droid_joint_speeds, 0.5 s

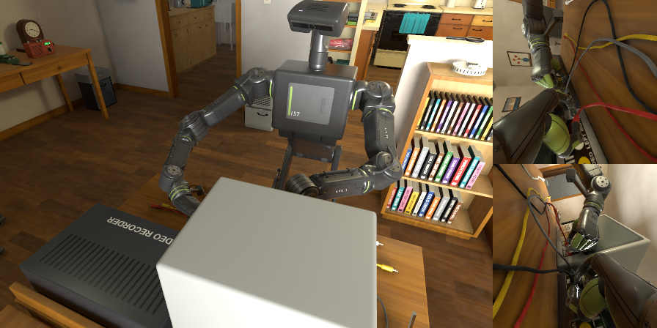R joints 62 35 -61 61 133 -36 -112, 689 -145 841, 69 32 -65, 2 88 47, 2, tips 19 34 107, 19 57 108, 6 45 63, -10 43 56, -22 42 51. L joints 68 12 -63 64 63 -45 -61, 679 -26 842, 69 1 -73, -1 100 0, 1, tips 18 -35 106, 22 -57 108, 6 -45 63, -10 -43 56, -22 -41 51. Torso joints 305. Base. Camera 1121 151 1453, -77 -30 -57, -36 93 0

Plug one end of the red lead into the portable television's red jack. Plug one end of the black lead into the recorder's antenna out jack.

[-0.02, -0.03, 0.03, -0.03, -0.01, 0.03, -0.06, 0.99, 0.000, 0.000, 0.000, 0.000, 0.000, 0.000, 0.000, 0.000, 0.000, 0.000, 0.000, 0.000, 0.000, 0.000, 0.000, -0.01, -0.02, 0.00, -0.04, -0.04, 0.07, -0.03, 1.00, 0.003, -0.015, -0.014, 0.005, 0.014, -0.014, 0.000, 0.000, 0.000, 0.000, 0.000, 0.000, 0.000, 0.000, 0.000, 0.000, 0.000, 0.000, 0.000]
